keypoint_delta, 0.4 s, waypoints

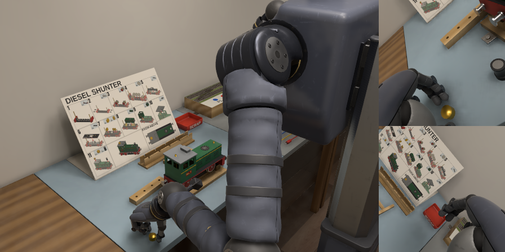R 183 442 1260, 0 100 0, -93 0 37, 78, tips 15 0 124, 24 93 126, 7 93 126, -10 40 66, -21 39 59. L -100 754 758, 1 100 0, 73 0 -68, 34, tips 15 -22 124, 23 -71 125, 6 -72 125, -10 -40 66, -21 -39 60. Base. Camera 774, 0 48 88, 100 0 0

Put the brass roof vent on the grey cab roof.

R500500500504500498496500502t500499500i500500500m500500500r500500499l500500500 L500506500496501504504501497t500495500i500504500m500504500r499500500l500500500 B500500500
